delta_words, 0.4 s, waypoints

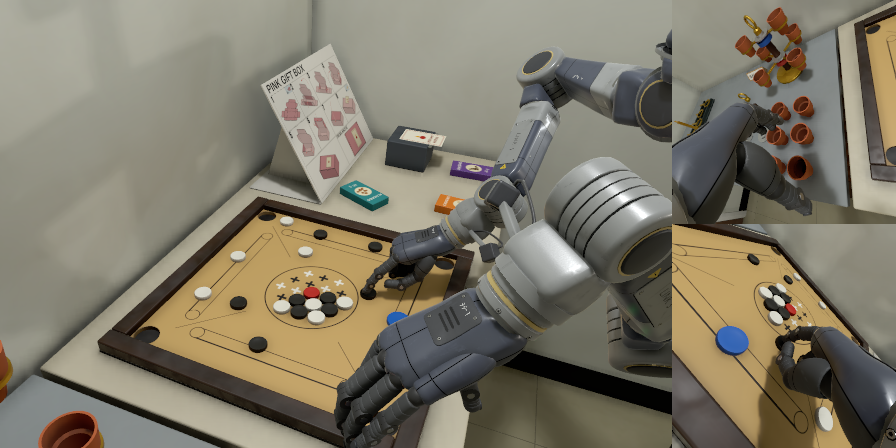R 147 596 707, -16 99 0, -99 -16 3, 0, tips 33 78 95, 29 111 121, 5 41 64, -10 37 59, -22 37 54. L 87 387 295, 0 100 0, 99 0 15, 96, tips 15 12 123, 21 -106 124, 4 -106 125, -13 -107 122, -28 -104 102. Base. Camera 614, 3 54 84, 100 -5 0

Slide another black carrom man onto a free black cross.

R left 41 down 1 away 3 tipaway 0t500501500i500499500m500500501r500500500l500500500 L right 0 tipaway 0 B500500500
